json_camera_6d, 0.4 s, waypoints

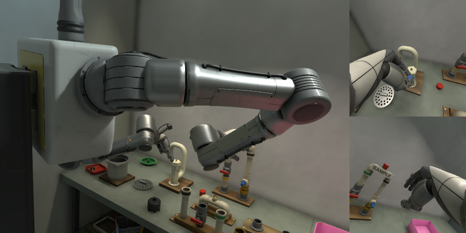R 251 137 1011, 46 71 54, 69 -66 28, 37, tips 14 24 134, 26 77 136, 7 77 135, -11 44 71. L -15 186 1210, 43 88 21, 2 23 -97, 4, tips 16 -36 134, 17 -64 135, 7 -48 68, -11 -45 61. Base. Camera 633, 9 -97 -23
{"right": {"position": [0.251, 0.137, 1.011], "rotation": [-0.556, -0.246, 0.793, 0.693, -0.664, 0.280], "gripper": 0.037, "thumb": [0.014, 0.024, 0.134], "index": [0.026, 0.077, 0.136], "middle": [0.007, 0.077, 0.135], "ring": [-0.011, 0.044, 0.071]}, "left": {"position": [-0.015, 0.186, 1.210], "rotation": [0.902, -0.423, -0.081, 0.020, 0.229, -0.973], "gripper": 0.004, "thumb": [0.016, -0.036, 0.134], "index": [0.017, -0.064, 0.135], "middle": [0.007, -0.048, 0.068], "ring": [-0.011, -0.045, 0.061]}, "base": [0.000, 0.000, 0.000]}

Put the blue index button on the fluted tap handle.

{"right": {"position": [0.252, 0.137, 1.011], "rotation": [-0.557, -0.246, 0.793, 0.693, -0.664, 0.281], "gripper": 0.037, "thumb": [0.015, 0.024, 0.134], "index": [0.026, 0.078, 0.136], "middle": [0.007, 0.077, 0.135], "ring": [-0.011, 0.044, 0.071]}, "left": {"position": [0.007, 0.182, 1.260], "rotation": [0.900, -0.427, -0.085, 0.019, 0.234, -0.972], "gripper": 0.000, "thumb": [0.017, -0.047, 0.131], "index": [0.019, -0.052, 0.131], "middle": [0.007, -0.048, 0.068], "ring": [-0.011, -0.046, 0.061]}, "base": [0.000, 0.000, 0.000]}
